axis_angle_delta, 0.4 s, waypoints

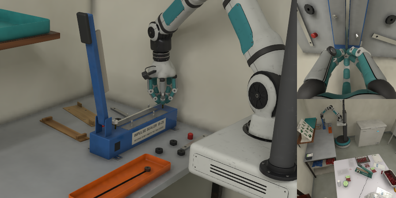R 595 -217 905, -6 -7 -100, 66 -75 1, 12, tips 0 -14 146, 13 -4 146, 8 11 146, -8 12 146, -14 -5 146. Base. Camera -454 1107 1498, 61 -72 -33, -75 -66 5

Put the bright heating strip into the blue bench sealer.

position: 0.0 0.0 -1.1; gripper: 0.0; thumb: -0.1 1.6 -1.0; index: -2.1 1.0 -1.5; middle: -1.0 -1.9 -1.4; ring: 1.3 -2.1 -1.7; little: 2.3 0.8 -1.7
base: 0.0 0.0 0.0
